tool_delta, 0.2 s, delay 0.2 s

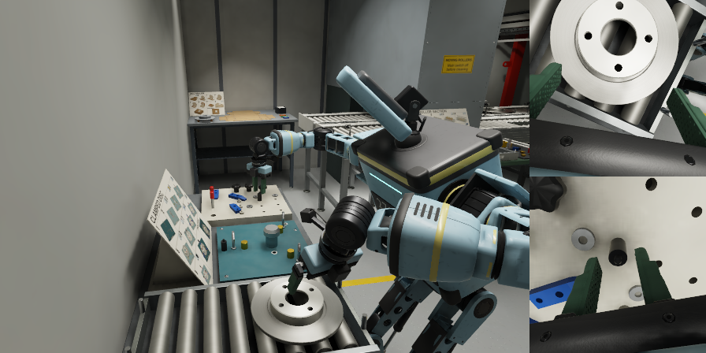R -31 569 1394, 0 100 0, 76 0 -65, 36. L 107 453 591, -18 89 42, 91 0 40, 110. Base. Camera 622, 0 34 94, 100 1 0

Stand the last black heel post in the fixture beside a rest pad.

R500500526 L500500500 B500500500
